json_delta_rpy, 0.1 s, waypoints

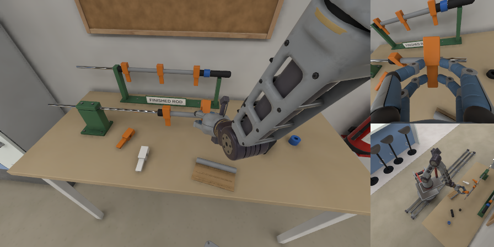R 703 376 175, 63 60 -49, 56 -79 -24, 24, tips 18 -20 145, 18 20 146, -18 17 144, -18 -16 144. Base. Head 30 44. Camera 292 231 561, 63 35 -69, 49 -87 0

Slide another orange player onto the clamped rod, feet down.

{"arm": {"position": {"x": 21.2, "y": -24.1, "z": -3.9}, "rotation": {"roll": 2.8, "pitch": -3.8, "yaw": -3.7}, "grip": 0.08, "thumb": {"thumb_x": -0.3, "thumb_y": 38.7, "thumb_z": -25.4}, "index": {"index_x": 0.0, "index_y": -52.6, "index_z": -41.3}, "middle": {"middle_x": 0.0, "middle_y": -48.1, "middle_z": -36.8}, "ring": {"ring_x": 0.0, "ring_y": 47.0, "ring_z": -35.0}}, "base": {"forward": 0.1, "left": -0.2, "turn_left": -0.1}, "head": {"pan": -1.0, "tilt": 0.0}}
